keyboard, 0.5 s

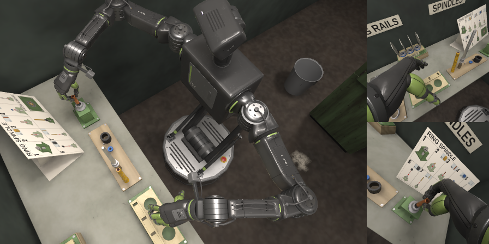R -435 1007 560, 0 100 -1, -70 -1 -72, 8, tips 16 34 124, 24 58 125, 6 57 126, -10 43 56, -22 42 51. L -15 915 113, -19 90 39, 90 0 44, 96, tips 15 12 123, 21 -106 124, 4 -106 125, -13 -107 122, -28 -104 102. Base. Camera 2005, 4 91 41, 100 -5 0

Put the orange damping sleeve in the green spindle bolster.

R> d1 f32 w3 k1 j1 x8 thumb -1 -1 1
